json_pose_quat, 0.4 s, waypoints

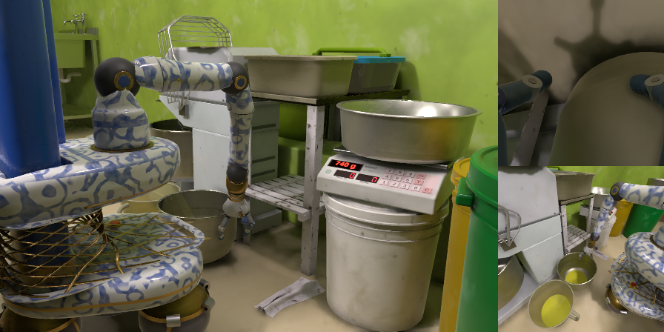R 496 69 136, 14 23 -96, -64 77 9, 77, tips 0 -41 147, 42 39 145, -36 19 147. Camera -414 -1027 769, 64 72 -26, 75 -66 1
{"arm": {"position": [0.496, 0.069, 0.136], "rotation": [0.104, -0.330, 0.934, 0.086], "gripper": 0.077, "thumb": [0.000, -0.041, 0.147], "index": [0.042, 0.039, 0.145], "middle": [-0.036, 0.019, 0.147]}}

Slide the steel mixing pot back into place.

{"arm": {"position": [0.504, 0.068, 0.138], "rotation": [0.043, -0.420, 0.905, 0.059], "gripper": 0.070, "thumb": [0.000, -0.041, 0.146], "index": [0.024, 0.044, 0.143], "middle": [-0.036, 0.015, 0.147]}}
